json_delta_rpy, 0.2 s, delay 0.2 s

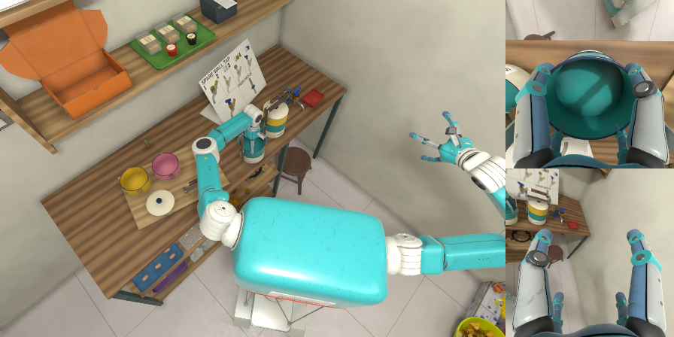R 368 -334 577, 84 21 -50, 17 -98 -12, 126, tips 0 -73 123, 72 0 123, 0 72 123, -72 0 123. L 570 255 106, 0 -1 -100, -98 -17 0, 124, tips 0 69 123, 69 0 123, 0 -68 123, -68 0 124. Base. Camera -210 153 1252, 48 6 -87, 16 -99 3

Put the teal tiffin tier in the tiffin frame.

{"left": {"grip": 1.00, "thumb": {"thumb_x": 0.0, "thumb_y": 14.4, "thumb_z": -3.1}, "index": {"index_x": 24.3, "index_y": -2.0, "index_z": -3.6}, "middle": {"middle_x": -1.5, "middle_y": -23.9, "middle_z": -3.1}, "ring": {"ring_x": -22.4, "ring_y": -2.0, "ring_z": -3.6}}}
